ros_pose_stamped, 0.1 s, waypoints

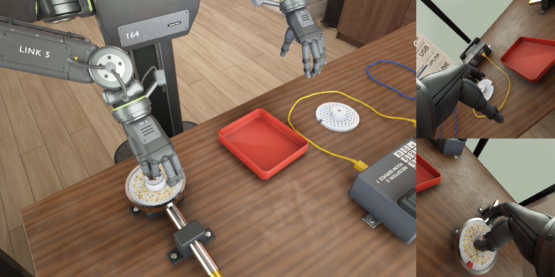R 520 -140 85, 0 -1 -100, 99 17 -1, 44, tips 13 11 104, 20 70 105, 5 66 105, -8 33 54, -18 33 48. L 405 246 128, 0 0 -100, -100 0 0, 81, tips 13 10 103, 18 -89 104, 3 -90 105, -11 -90 102, -24 -88 86. Camera 883 -216 538, -63 29 -72, 46 89 -4
right_pose: {position: {x: 0.5200, y: -0.1400, z: 0.0854}, orientation: {x: 0.645, y: 0.764, z: -0.004, w: 0.000}}
right_gripper: {position: 0.0443}
right_thumb: {thumb_x: 0.0127, thumb_y: 0.0112, thumb_z: 0.1042}
right_index: {index_x: 0.0202, index_y: 0.0703, index_z: 0.1050}
right_middle: {middle_x: 0.0055, middle_y: 0.0660, middle_z: 0.1049}
right_ring: {ring_x: -0.0079, ring_y: 0.0333, ring_z: 0.0540}
right_little: {little_x: -0.0176, little_y: 0.0327, little_z: 0.0477}
left_pose: {position: {x: 0.4048, y: 0.2460, z: 0.1282}, orientation: {x: 0.707, y: -0.707, z: 0.000, w: 0.001}}
left_gripper: {position: 0.0806}
left_thumb: {thumb_x: 0.0127, thumb_y: 0.0104, thumb_z: 0.1033}
left_index: {index_x: 0.0177, index_y: -0.0891, index_z: 0.1042}
left_middle: {middle_x: 0.0034, middle_y: -0.0896, middle_z: 0.1052}
left_ring: {ring_x: -0.0105, ring_y: -0.0901, ring_z: 0.1021}
left_little: {little_x: -0.0237, little_y: -0.0879, little_z: 0.0857}

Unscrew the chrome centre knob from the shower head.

right_pose: {position: {x: 0.5345, y: -0.1682, z: 0.0853}, orientation: {x: 0.646, y: 0.763, z: -0.001, w: 0.001}}
right_gripper: {position: 0.0417}
right_thumb: {thumb_x: 0.0128, thumb_y: 0.0124, thumb_z: 0.1042}
right_index: {index_x: 0.0200, index_y: 0.0668, index_z: 0.1051}
right_middle: {middle_x: 0.0055, middle_y: 0.0658, middle_z: 0.1049}
right_ring: {ring_x: -0.0079, ring_y: 0.0333, ring_z: 0.0543}
right_little: {little_x: -0.0177, little_y: 0.0327, little_z: 0.0492}
left_pose: {position: {x: 0.4052, y: 0.2452, z: 0.1282}, orientation: {x: 0.707, y: -0.707, z: 0.000, w: 0.001}}
